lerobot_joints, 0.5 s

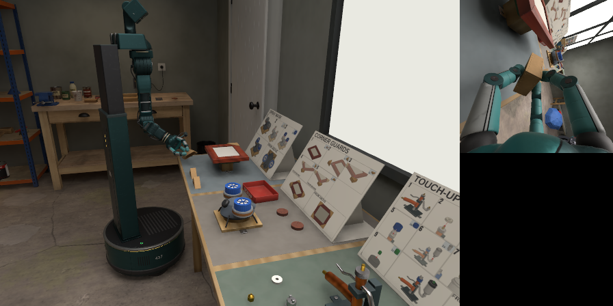R joints 99 -12 112 49 -71 4, 148 -421 77, 22 -95 -21, -74 -30 60, 22, tips 0 -33 158, 11 6 153, -11 6 153. Torso joints 665. Base. Camera -483 -1852 609, 51 80 -33, 85 -53 0
{"j1.pos": 98.8, "j2.pos": -12.4, "j3.pos": 112.2, "j4.pos": 49.5, "j5.pos": -70.8, "j6.pos": 3.7, "grip.pos": 15, "thumb_x.pos": 0.0, "thumb_y.pos": -33.1, "thumb_z.pos": 157.8, "index_x.pos": 10.6, "index_y.pos": 6.1, "index_z.pos": 152.6, "middle_x.pos": -10.8, "middle_y.pos": 6.2, "middle_z.pos": 153.1, "t1.pos": 664.9, "forward.pos": 0.0, "left.pos": 0.0, "turn_left.pos": 0.0}

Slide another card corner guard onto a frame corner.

{"j1.pos": 103.3, "j2.pos": -10.6, "j3.pos": 108.1, "j4.pos": 52.1, "j5.pos": -76.5, "j6.pos": -22.7, "grip.pos": 5, "thumb_x.pos": 0.0, "thumb_y.pos": -25.6, "thumb_z.pos": 156.6, "index_x.pos": 7.2, "index_y.pos": 4.5, "index_z.pos": 151.0, "middle_x.pos": -8.2, "middle_y.pos": 4.5, "middle_z.pos": 151.9, "t1.pos": 664.9, "forward.pos": 0.0, "left.pos": 0.0, "turn_left.pos": 0.0}
